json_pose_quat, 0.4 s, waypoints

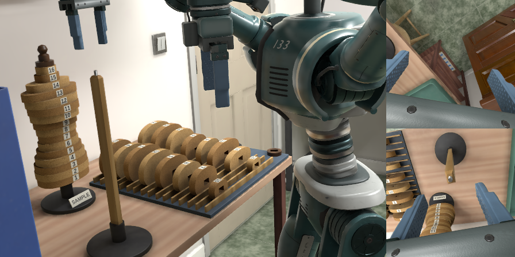R 534 -21 526, -1 1 -100, 62 78 0, 67. L 316 327 469, 0 0 -100, 0 100 0, 110. Base. Camera 436 1084 654, -10 -95 -31, -99 13 -8
{"right": {"position": [0.534, -0.021, 0.526], "rotation": [0.006, -0.329, -0.944, -0.003], "gripper": 0.067}, "left": {"position": [0.316, 0.327, 0.469], "rotation": [0.000, 0.000, 1.000, 0.000], "gripper": 0.110}, "base": [0.000, 0.000, 0.000]}

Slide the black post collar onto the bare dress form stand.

{"right": {"position": [0.533, -0.022, 0.545], "rotation": [0.002, -0.328, -0.945, -0.001]}, "left": {"position": [0.316, 0.327, 0.468]}}
